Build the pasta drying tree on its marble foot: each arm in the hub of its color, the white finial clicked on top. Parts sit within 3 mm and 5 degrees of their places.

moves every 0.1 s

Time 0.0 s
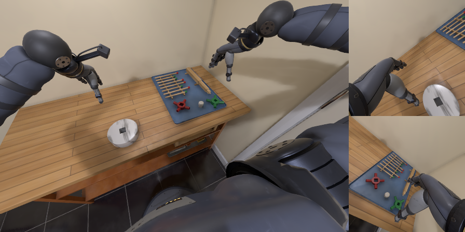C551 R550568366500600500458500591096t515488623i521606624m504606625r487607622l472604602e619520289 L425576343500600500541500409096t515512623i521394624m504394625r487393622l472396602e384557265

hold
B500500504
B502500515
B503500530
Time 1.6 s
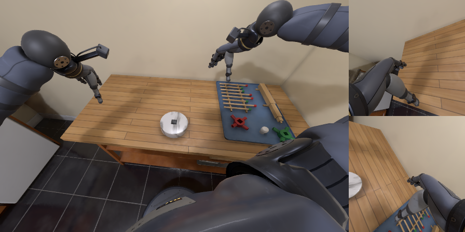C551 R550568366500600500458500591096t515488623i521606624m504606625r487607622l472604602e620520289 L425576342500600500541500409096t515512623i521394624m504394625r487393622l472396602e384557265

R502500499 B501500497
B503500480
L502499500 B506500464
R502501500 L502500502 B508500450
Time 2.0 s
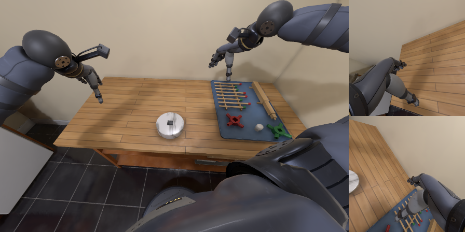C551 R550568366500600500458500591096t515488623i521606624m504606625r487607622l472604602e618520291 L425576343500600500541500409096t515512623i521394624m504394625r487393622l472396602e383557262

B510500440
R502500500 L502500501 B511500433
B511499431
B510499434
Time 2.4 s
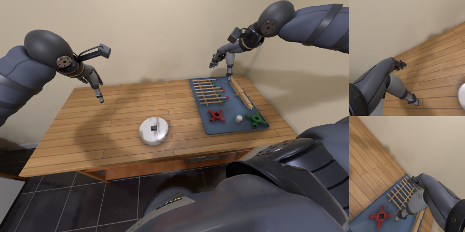C551 R550569366500600500458500591096t515488623i521606624m504606625r487607622l472604602e618521291 L426576343500600500541500409096t515512623i521394624m504394625r487393622l472396602e383557261

B509500442
B508500453
B506500466
R498500499 L498500499 B503500482
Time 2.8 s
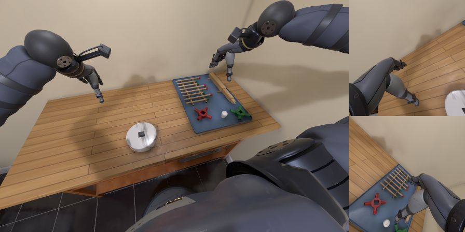C551 R550569366500600500458500591096t515488623i521606624m504606625r487607622l472604602e619521289 L426576343500600500541500409096t515512623i521394624m504394625r487393622l472396602e384557264

R498500499 L498500498
R498499499
hold
hold
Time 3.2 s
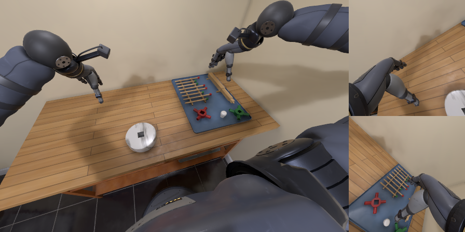C551 R550568366500600500458500591096t515488623i521606624m504606625r487607622l472604602e620520289 L425576343500600500541500409096t515512623i521394624m504394625r487393622l472396602e384557265

hold
L500500500
hold
hold
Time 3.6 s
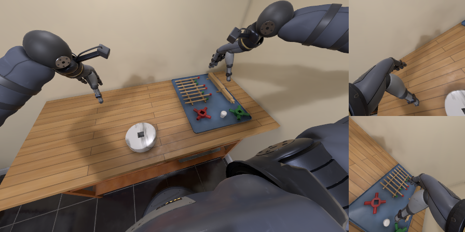C551 R550568366500600500458500591096t515488623i521606624m504606625r487607622l472604602e619520289 L425576343500600500541500409096t515512623i521394624m504394625r487393622l472396602e384557265

hold
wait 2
Ri501500500r500489501l500498501
Ri502500500m501500500r500458494l502476507
Ri502500500m502500500r502437467l506446496
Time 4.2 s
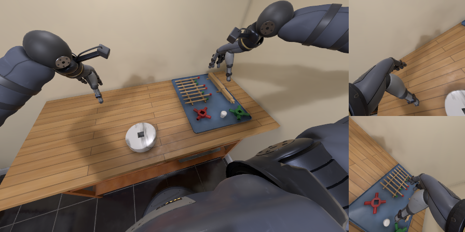C551 R550569366500600500458500591096t515488623i523605624m505606625r487574619l473587608e619520289 L425576343500600500541500409096t515512623i521394624m504394625r487393622l472396602e384557265

Rm502500500r503451448l507440468
Rl505464455
Rl501491466
Rl500501485
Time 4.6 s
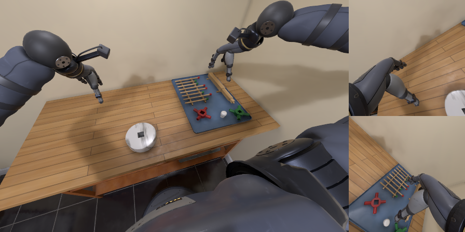C551 R550569366500600500458500591096t515488623i523606624m506606625r490539571l479538563e619520289 L425576343500600500541500409096t515512623i521394624m504394625r487393622l472396602e384557265

Rt500501500i500498501m500499500r500501495l500501494
R501500500501502501500t500509501i500488501m500491500 L492499488
R503500501501505502500t500511501i500486501m500488500 L480497470
R507503501503508504500t500514501i501489500m500488500 L472495458
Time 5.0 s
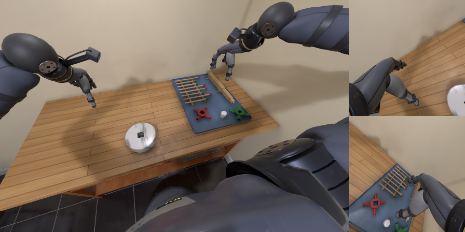C551 R551569366498600501463498593082t515498624i523592626m506596625r490540566l479539560e620521288 L420575334500600500541500409096t515512623i521394624m504394625r487393622l472396602e379557259

R513509502506510506500t500512500i501490500m500488500 L469495455
R518517505508512508500t500512500i500489500m500488500 L470495455
R522523509508513510500t500513500i500489500m500488500 L472495456
R524527511508513510500t500501500i500499500m500496500 L471496457e483496449
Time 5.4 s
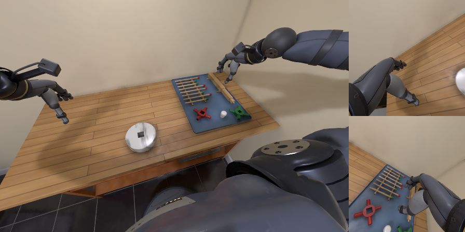C551 R558577370486598514482483597052t515513625i524580626m506581625r490540566l479539560e624523281 L407573315500600500541500409096t515512623i521394624m504394625r487393622l472396602e369558239

R524528511508513509500t501515499i499494500m500494499r500500499l500500499 L470496456e485493443
R521528512507514509500t500502500i500496500m500496500r500501500l501500500 L470496456
R520528516505516508500t500503500m500495500r500501500 L471495456
R518527520503517507500t501514497i500491498m500491498r500500499l500500499 L471495457
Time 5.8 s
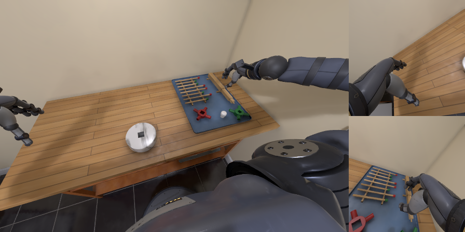C551 R567589377478594527506474596043t515518624i524576626m506576625r490541566l479539559e626528279 L394571296500600500541500409096t515512623i521394624m504394625r487393622l472396602e364556214

R515525521502518506500t499500500i500499500m500499500r500499500l500500501 L471496457
R512521522500518505500t499496500i500502500l500500501 L470496457
R509518523499518504500r500500501 L470495456
R508516524497518503500 L472495459
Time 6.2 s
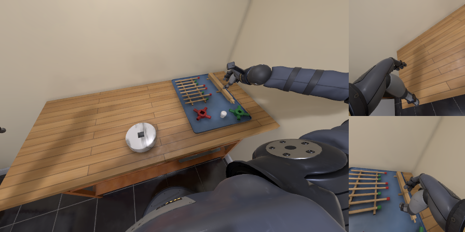C551 R572598387479592532533476591043t515518624i524575625m506576625r490540566l479539560e626540287 L381570277500600500541500409096t515512623i521394624m504394625r487393622l472396602e369550185

R507515525496518502500 L476496464
R506514526495519501500 L480497470e521490461
R505512527495518501500 L483498476
R505510526495518501500 L487498482
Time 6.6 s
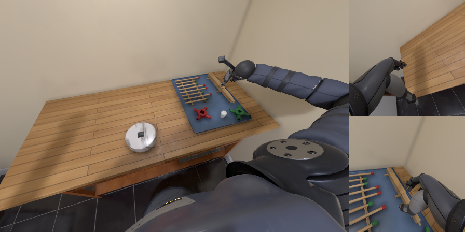C551 R575603398484594530557484580043t515518624i524576625m506576625r490540566l479539560e621554299 L372568265500600500541500409096t515512623i521394624m504394625r487393622l472396602e378544167

R505509526495518501500 L491499487
R505508526494518501500 L495500493
R505508526494517501500 L498500498
R505508527495517500500
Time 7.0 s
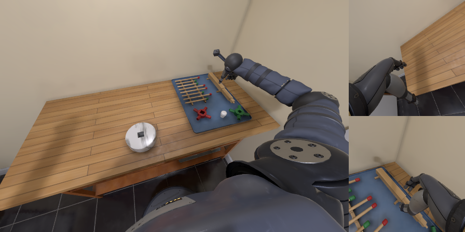C551 R578607409490596525577492564043t515518624i524576625m506576625r490540566l479539560e610567312 L371568262500600500541500409096t515512623i521394624m504394625r487393622l472396602e381543163

R506508526495518500500
R506508525495518500500
R506509524495518500500
R505511520496516500500e465500523
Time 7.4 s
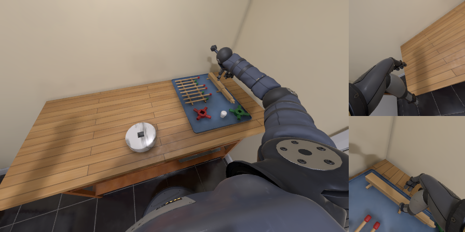C551 R581611420495598519591497541043t515518624i524576625m506576625r490540566l479539560e594573324 L371568262500600500541500409096t515512623i521394624m504394625r487393622l472396602e381543163

R503511514497513500500e473494518
R503510509499510500500e481495512
R502508505500507500500e488497507
R501506502500505500500e494497503
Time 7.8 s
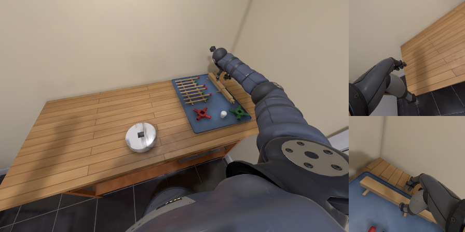C551 R582616423497598517596498529043t515518624i524576625m506576625r490540566l479539560e585571330 L371568262500600500541500409096t515512623i521394624m504394625r487393622l472396602e381543163

R500504501500503500500e497498501
R500502501e499497501
R501501500e500499500
hold
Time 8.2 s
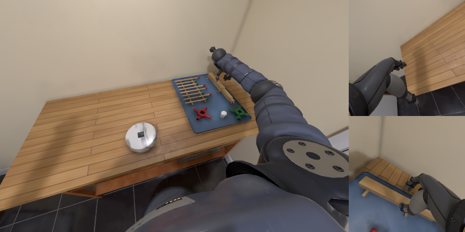C551 R582616423497598517596498527043t515518624i524576625m506576625r490540566l479539560e584570331 L371568262500600500541500409096t515512623i521394624m504394625r487393622l472396602e381543163

hold
hold
R498512500500501501500
R497523500
R498525501
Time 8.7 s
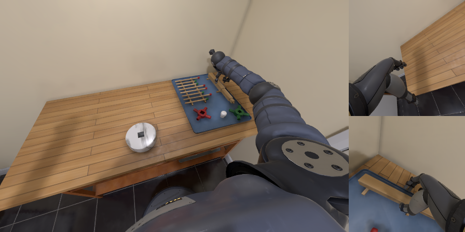C551 R581621423497598517597499526043t515518624i524576625m506576625r490540566l479539560e583572331 L371568262500600500541500409096t515512623i521394624m504394625r487393622l472396602e381543163

R500520501
R500513500
R500507499
hold
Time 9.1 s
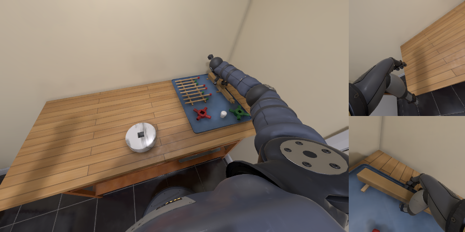C551 R581628424497598517597499526043t515518624i524576625m506576625r490540566l479539560e581574331 L371568262500600500541500409096t515512623i521394624m504394625r487393622l472396602e381543163

hold
hold
Rt501507500i497495500m498495500
Rt502510501i498496501m498496501
Rt502510500i499496500m498496501
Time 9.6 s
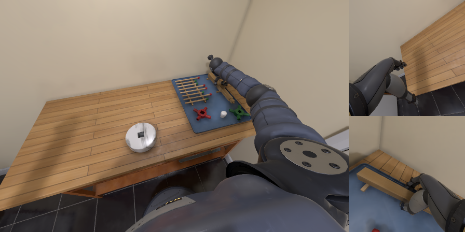C551 R581628423497598517597499526034t515523624i522572626m504572625r490540566l479539560e582574331 L371568262500600500541500409096t515512623i521394624m504394625r487393622l472396602e381543163

Rt501507501i500496501m499495501
Rt501507500i500495500m500494500
Rt501510499i500495500m500494500
Ri499493499m501493498
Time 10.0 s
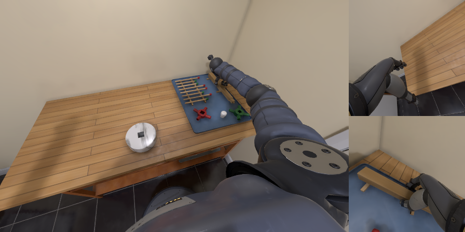C551 R581628423497598517597499526026t516528625i522569626m504569627r490540566l479539560e582574331 L371568262500600500541500409096t515512623i521394624m504394625r487393622l472396602e381543163

Rt500508498
Rt499507498
Rt498505498
hold
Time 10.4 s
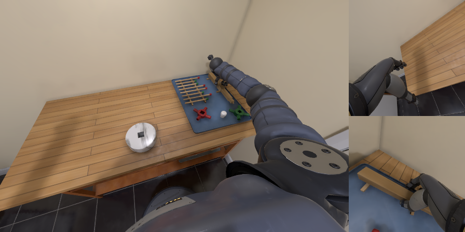C551 R581628423497598517597499526026t516526625i521567626m504567626r490540566l479539560e582574331 L371568262500600500541500409096t515512623i521394624m504394625r487393622l472396602e381543163

Rt498507498
hold
R500499500
R500497500
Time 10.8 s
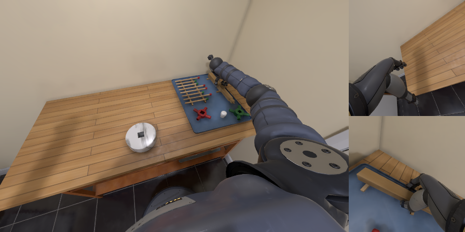C551 R581628423497598517597499526026t515526625i521567626m504567626r490540566l479539560e582574331 L371568262500600500541500409096t515512623i521394624m504394625r487393622l472396602e381543163

R500493500
R500489500
R500486500
R500485500
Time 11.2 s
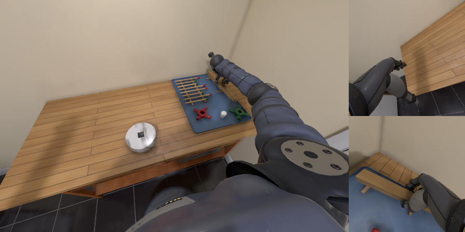C551 R581623423497598517597499526026t514526625i521567626m504567626r490540566l479539560e582573331 L371568262500600500541500409096t515512623i521394624m504394625r487393622l472396602e381543163

R500490500
hold
hold
R498491498498502502500
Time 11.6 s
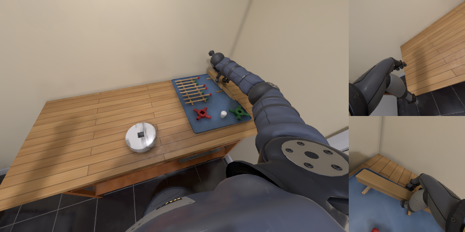C551 R581622423497599517597499526026t514526625i521567626m504567626r490540566l479539560e583572331 L371568262500600500541500409096t515512623i521394624m504394625r487393622l472396602e381543163

R494483496495504504500
R487479490493506506500
R480479484492508509500
R473481477491510511500
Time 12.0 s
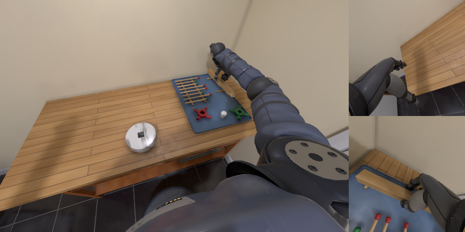C551 R574613418487599507598512515026t514526625i521567626m504567626r490540566l479539560e580568333 L371568262500600500541500409096t515512623i521394624m504394625r487393622l472396602e381543163

R467483473489510511500e496490503
R463486470489510512500
R461487469489510512500e498493502
R463489469489509511500e500490502
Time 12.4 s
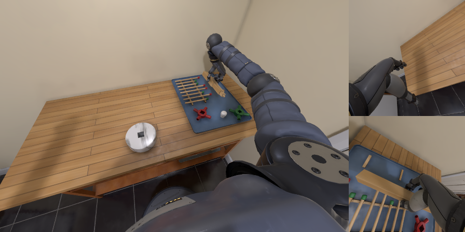C551 R557607405470595496595530497026t514526625i521567626m504567626r490540566l479539560e579565334 L371568262500600500541500409096t515512623i521394624m504394625r487393622l472396602e381543163

R465490470489509510500e501486502
R464491470489509509500e500485502
R462490469488509509500e499483502
R460490468487510509500e498481502
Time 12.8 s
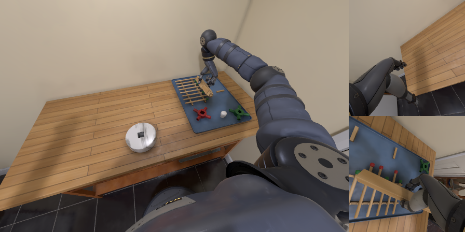C551 R541603391456589486589540479026t514526625i521567626m504567626r490540566l479539560e580559335 L371568262500600500541500409096t515512623i521394624m504394625r487393622l472396602e381543163

R460489468486511509500e496482503 Le500501500
R460488469486510508500e493485504
R459488469485510508500e492491503
R459488468484510508500e491493504
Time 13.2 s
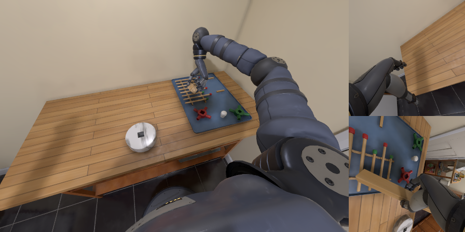C551 R523598377443579476579543456026t514526625i521567626m504567626r490540566l479539560e577553336 L371568262500600500541500409096t515512623i521394624m504394625r487393622l472396602e381543163

R460488468484509507500e492490503 Le500500500
R461488468484509506500e493487502 Le500501500
R460488468484510507500e493491502
R460489467484510507500e494498502
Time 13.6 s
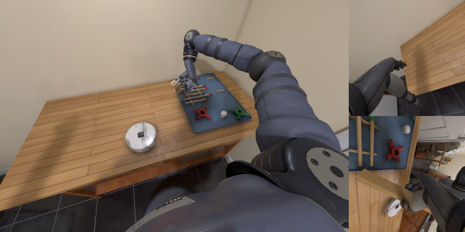C551 R505592363432566468567538437026t514526625i521567626m504567626r490540566l479539560e574549337 L371568262500600500541500409096t515512623i521394624m504394625r487393622l472396602e381543163

R461490466484509506500
R462490465484509506500
R461490464484509507500
R461491463484509507500
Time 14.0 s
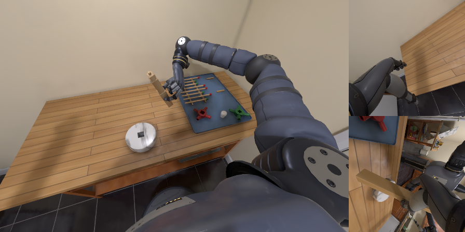C551 R488587348423552464555527421026t514526625i521567626m504567626r490540566l479539560e572551338 L371568262500600500541500409096t515512623i521394624m504394625r487393622l472396602e381543163

R462493462484509507500
R463494463484509508500
R464495463484510508500
R466499464485510507500
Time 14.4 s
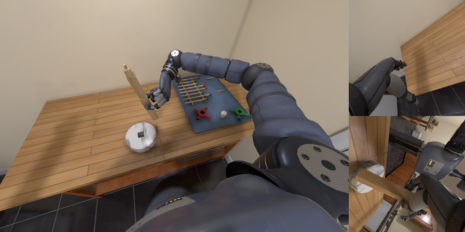C551 R471584332413535465541513410026t514526625i521567626m504567626r490540566l479539560e572558338 L371568262500600500541500409096t515512623i521394624m504394625r487393622l472396602e381543163

R469502467485510507500
R476505474487509507500
R484507482490507506500
R491508490493505504500
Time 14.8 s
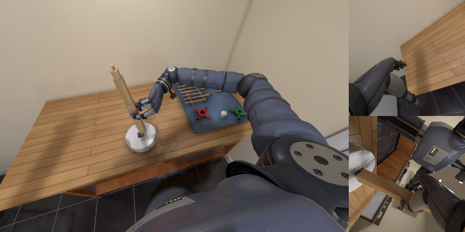C551 R462586323407522470530500405026t515526625i521567626m504567626r490540566l479539560e572566336 L371568262500600500541500409096t515512623i521394624m504394625r487393622l472396602e381543163

R496508494495504503500
R498506497497502502500
R499504499498501501500
hold
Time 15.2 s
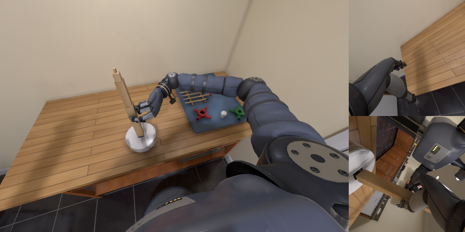C551 R461588322406519472528497404026t515526625i521567626m504567626r490540566l479539560e572570336 L371568262500600500541500409096t515512623i521394624m504394625r487393622l472396602e381543163

hold
hold
hold
hold
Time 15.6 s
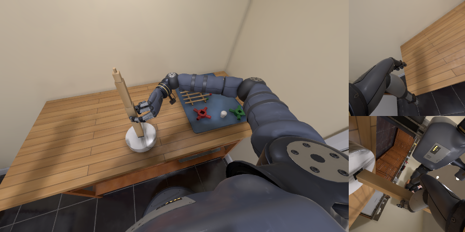C551 R461588322406519472528497404026t515526625i521567626m504567626r490540566l479539560e572570335 L371568262500600500541500409096t515512623i521394624m504394625r487393622l472396602e381543163

R500501499
R499502498501499499500
R499503499
R499502500501499499500
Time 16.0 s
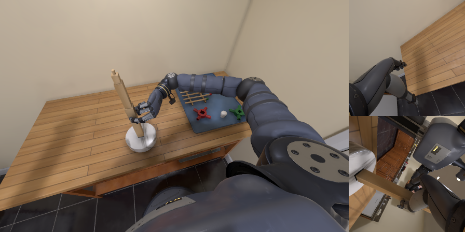C551 R461589321406520472528497404026t515526625i521567626m504567626r490540566l479539560e572570336 L371568262500600500541500409096t515512623i521394624m504394625r487393622l472396602e381543163

hold
hold
hold
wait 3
R500501499500500501500
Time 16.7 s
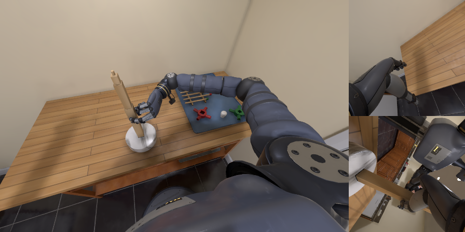C551 R460590321406520471529498404026t515526625i521567626m504567626r490540566l479539560e571570336 L371568262500600500541500409096t515512623i521394624m504394625r487393622l472396602e381543163

R500503499
R500505500
R500508500
R500512500
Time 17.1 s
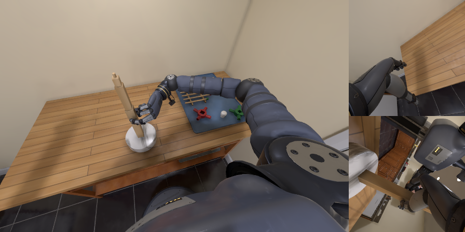C551 R460592321406520471529498404026t515526625i521567626m504567626r490540566l479539560e571571336 L371568262500600500541500409096t515512623i521394624m504394625r487393622l472396602e381543163

R500515500
R501515500
R501510500
R500504500
